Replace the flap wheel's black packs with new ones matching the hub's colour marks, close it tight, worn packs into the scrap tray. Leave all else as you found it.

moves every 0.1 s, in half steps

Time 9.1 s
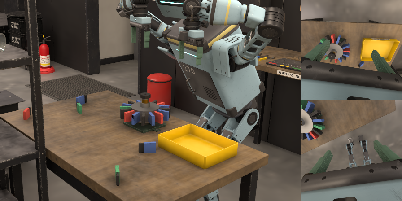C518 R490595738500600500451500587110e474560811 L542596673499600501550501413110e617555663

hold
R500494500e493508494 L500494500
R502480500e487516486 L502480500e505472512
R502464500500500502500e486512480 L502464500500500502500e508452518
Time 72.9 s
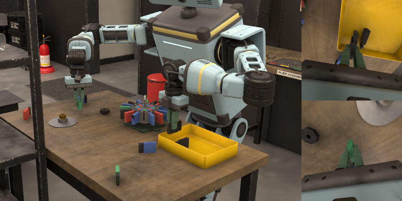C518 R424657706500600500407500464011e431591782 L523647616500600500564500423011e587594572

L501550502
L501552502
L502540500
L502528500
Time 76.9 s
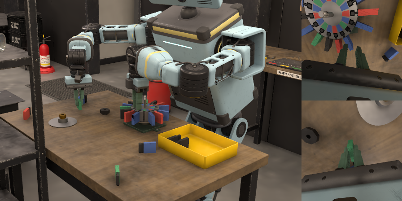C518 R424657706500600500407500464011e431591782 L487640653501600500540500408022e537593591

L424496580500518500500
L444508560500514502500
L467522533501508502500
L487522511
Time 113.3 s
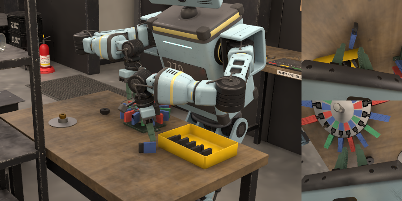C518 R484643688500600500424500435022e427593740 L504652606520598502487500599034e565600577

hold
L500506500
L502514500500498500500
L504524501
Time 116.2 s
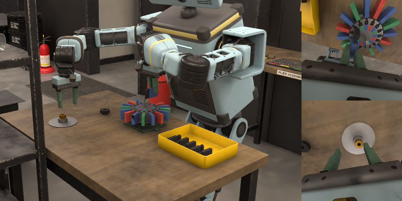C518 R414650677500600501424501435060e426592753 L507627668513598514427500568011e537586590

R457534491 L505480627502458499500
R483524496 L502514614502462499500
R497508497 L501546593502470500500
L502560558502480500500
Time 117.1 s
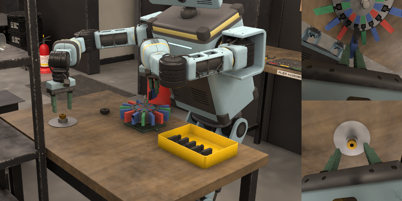C518 R410654676500600501423500436060e426594751 L508638692509598518411500545011e521590608

R500510498 L500508498
R500520498 L501518496
R500532500 L500528498500498500500
R498538500498500500500 L500536500
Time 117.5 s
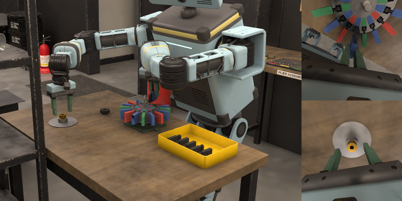C518 R410658676500600501423500436060e426596751 L508642692509598518411500545011e521592607

R498542500 L500540500e502516500
R500538500500500500460 L500542500e502516500
R500524500500500500460 L500544500
R500508500500500500460 L500540500
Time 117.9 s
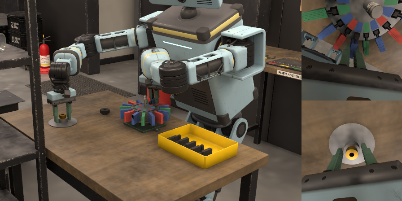C518 R410665676500600500424500435041e427599750 L508650692509598517410500544011e522596608

R500500500500500500460 L500526500
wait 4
L500500500500500500500
hold
hold
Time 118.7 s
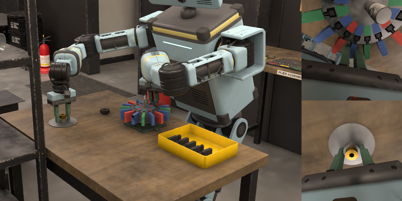C518 R411665676500600500424500435039e427599751 L508653692509598517410500544011e522598608

hold
L500500500500500500510
hold
hold
hold
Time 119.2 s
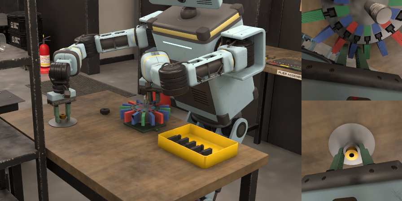C518 R410665676500600500424500435039e427599750 L508653692509598517410500544021e522598608

R500492500 L500492500
R500474500 L500470500
R504454499 L501448496
R516444500 L503432488
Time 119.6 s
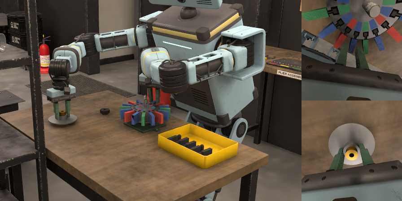C518 R411660676500600500424500436039e427597751 L508646692508598517410500544021e521594607

R535446499 L508432469
R561452497 L516450436498500501500
R583458496 L526470405495500503500
R594458497e499482498 L531482384493500502500
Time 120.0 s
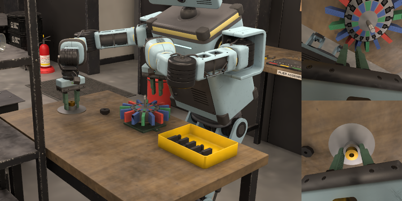C518 R423650675500600500424500435039e426594752 L511635679507598516410499544021e530588596

R596460495 L531486376491502502500
R596462495 L532488372491502502500
R596462495 L534488372493500502500e624484432
R598460496500500500500 L534488372493500502500
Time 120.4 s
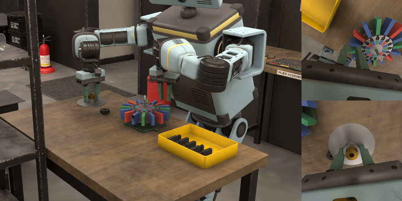C518 R444641674500600500424500436039e426591749 L518631651505599511411500545021e555585579

R598460496 L534486372491500502500
R598460496 L532486372491500502500
R598462496e508476442 L532486372491500504500
R598464496e512474437 L532486372491500504500
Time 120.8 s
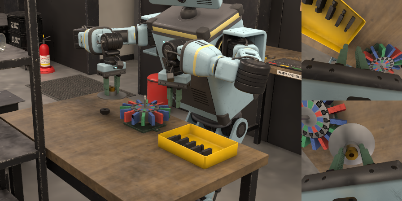C518 R466632673500600500423500436039e427587739 L525628623502600506411499545021e584583572

R600466496e515478432 L532486374491500502500
R598472496e520480427 L530490382494500500500
R596480495 L525498401493500502500
R586490495 L516516436
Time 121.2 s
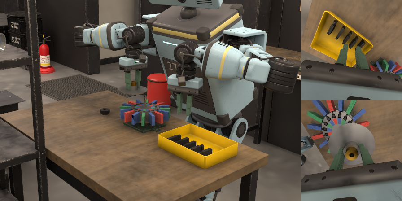C518 R488626672500600500423500436039e431583723 L532626598500600501411499545021e604583573

R566504498 L508524467
R539516500 L501514488498500500500
R519520499 L499504498
R506512500500500500500
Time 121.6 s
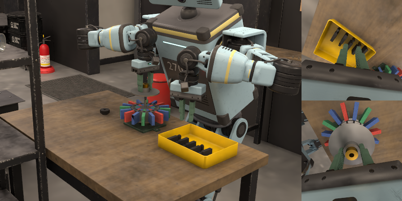C518 R498629672500600500423500436039e434584715 L533629593500600500411500545021e607584574

hold
hold
hold
R500500500
R500502500
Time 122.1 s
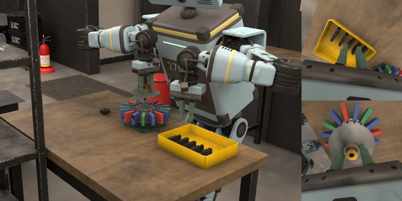C518 R498630672500600500423500436039e435584715 L533629593500600500411500545021e607584574

R500506500
R500508500
R500510500
R500510500
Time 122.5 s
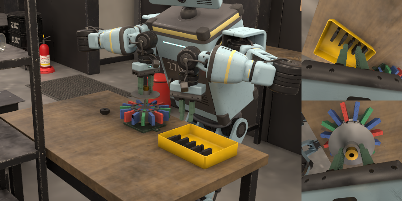C518 R498632672500600500423500436039e435585715 L533629593500600500411500545021e607584574

R500510500
R500510500
R500510500
R500510500
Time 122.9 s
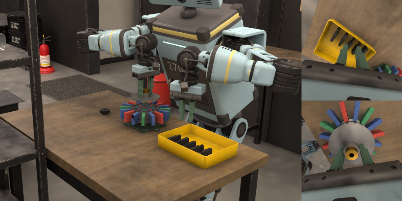C518 R498634672500600500423500436039e434587715 L533629593500600500411500545021e607584574

R500508500
R500504500
hold
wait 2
R500500500
